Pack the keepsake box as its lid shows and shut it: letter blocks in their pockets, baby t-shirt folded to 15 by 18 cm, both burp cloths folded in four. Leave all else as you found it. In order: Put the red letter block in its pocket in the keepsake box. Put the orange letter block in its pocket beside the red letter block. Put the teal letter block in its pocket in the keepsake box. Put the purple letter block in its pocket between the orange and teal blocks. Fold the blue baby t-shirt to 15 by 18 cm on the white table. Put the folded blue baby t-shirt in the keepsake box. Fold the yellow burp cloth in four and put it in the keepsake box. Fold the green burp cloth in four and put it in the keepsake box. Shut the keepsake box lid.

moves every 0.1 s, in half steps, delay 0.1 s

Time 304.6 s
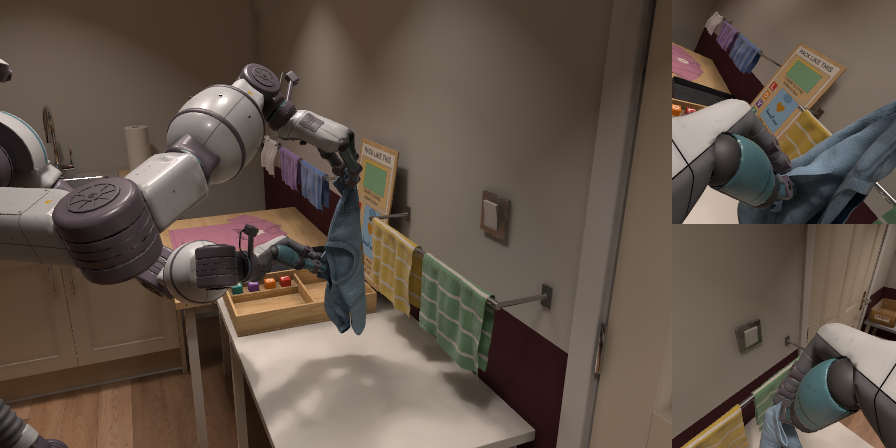C518 R504566539539584537575495434000t516551653i527565655m506566655e419562437 L488621547592539507505507400000t521452655i529433656m506437654e383646603

R495500480494488500500e488494472 L475484509503524514500
R495498480496486499500e486496471 L478482510505524513500
R495504480494484500500 L478484510507522514500
R495500480491482499500 L479480512507522514500
R495506479489480498500 L477482512509522514500
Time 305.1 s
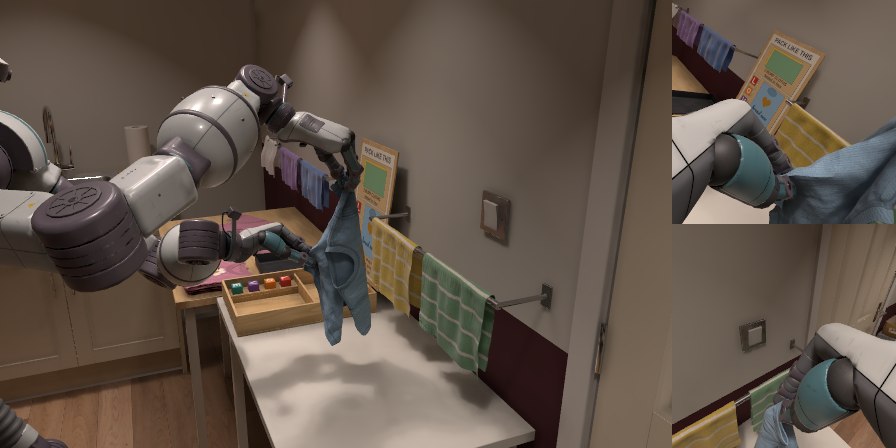C518 R503566534535586537582491444000t516551653i527565655m506566655e416561430 L481617548586550490483510402000t521452655i529433656m506437654e380645616

R495502479490478497500 L479478514511522513500
R491502475490478497500 L480474515511520513500
R491504475489478498500 L480474515509520514500
R491504474488478496500 L482474515510522516500e506476542
R491504475488478496500e476498462 L482474515512522515500e509472544
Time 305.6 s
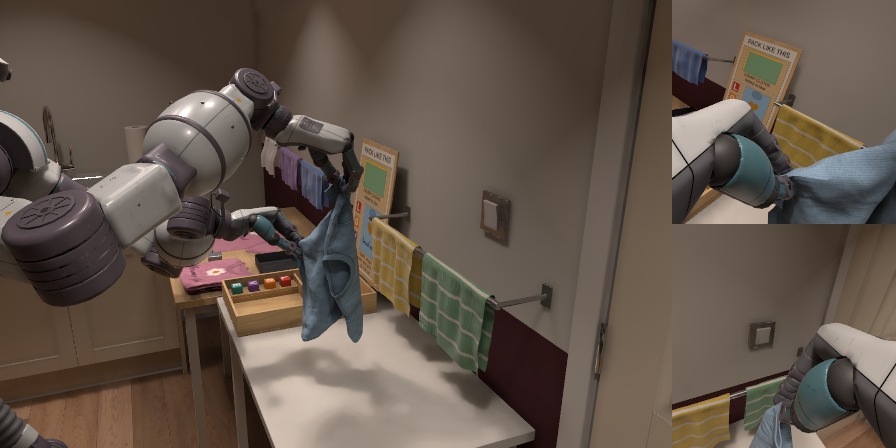C518 R501567528531589534591483462000t516551653i527565655m506566655e411562421 L475612552576562479463515408000t521452655i529433656m506437654e379641626

R491504474489478498500 L483474517511522513500e506472540
R491500474490478497500 L483470517511522513500
R487504475490478497500 L482472515512522515500
R487506475489478498500 L484472514512520515500
R488506477489478498500 L486472513509520514500
